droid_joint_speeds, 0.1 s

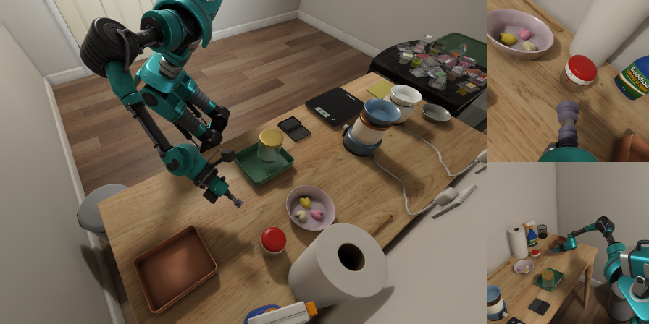R joints 63 111 -75 81 -116 -17 7, 359 -657 839, 84 -33 -43, -2 -82 58, 40. Torso joints 335. Camera 394 -907 1357, -8 60 -80, 98 18 3

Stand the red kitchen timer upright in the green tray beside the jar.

[0.18, -0.57, -0.33, -0.96, -0.10, -0.89, -0.20, 0.00, 0.000]
